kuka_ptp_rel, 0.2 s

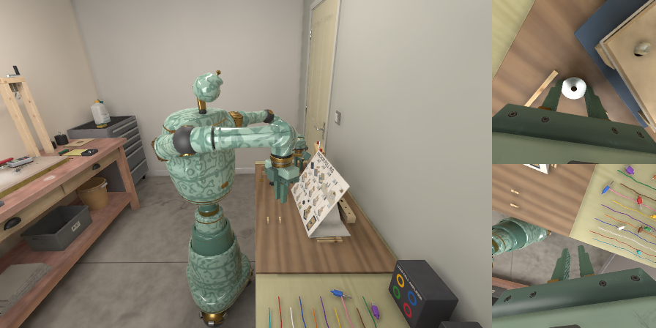R joints 118 26 -112 61 -102 110 -71, 586 -231 353, 0 0 -100, 91 -41 0, 17. L joints 82 84 -120 69 -89 58 -155, 307 654 25, 0 0 -100, 88 -48 0, 42. Torso joints 381. Base. Camera 858 -812 765, -52 75 -41, 83 55 -5

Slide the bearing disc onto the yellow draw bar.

R: PTP_REL {A1 0.02, A2 0.05, A3 0.01, A4 0.09, A5 -0.01, A6 -0.01, A7 0.05}
L: PTP_REL {A1 3.00, A2 2.80, A3 1.57, A4 3.07, A5 -5.15, A6 4.37, A7 0.56}
L: GRIP(31.9)
